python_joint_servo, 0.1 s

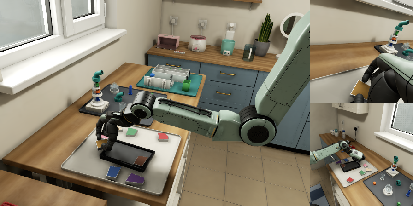R joints -27 8 90 -18 -59 61, 623 251 860, 15 35 -93, 92 -38 0, 20, tips 22 29 129, 23 82 131, 8 54 76, -14 51 68. Torso joints 731. Camera 12 751 1450, 53 -71 -46, -78 -63 6
arm.servo_j([-0.477, 0.143, 1.569, -0.313, -1.036, 1.064])
arm.gripper.move(0.020)
arm.move_thumb(0.022, 0.029, 0.129)
arm.move_index(0.023, 0.082, 0.131)
arm.move_middle(0.008, 0.054, 0.076)
arm.move_ring(-0.014, 0.051, 0.068)
torso.move(0.731)

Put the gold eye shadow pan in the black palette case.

arm.servo_j([-0.575, 0.114, 1.607, -0.506, -1.177, 1.382])
arm.gripper.move(0.005)
arm.move_thumb(0.022, 0.036, 0.127)
arm.move_index(0.024, 0.075, 0.128)
